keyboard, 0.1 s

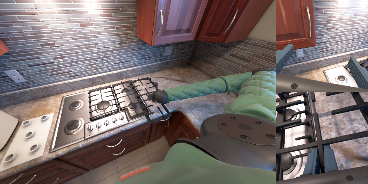R 96 568 555, -27 65 71, 93 -1 36, 10. L -740 121 99, -6 7 100, 97 26 4, 110. Base. Head -27 44. Camera 701, 0 69 72, 100 0 0

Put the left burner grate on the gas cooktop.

R> a25 s4 x10
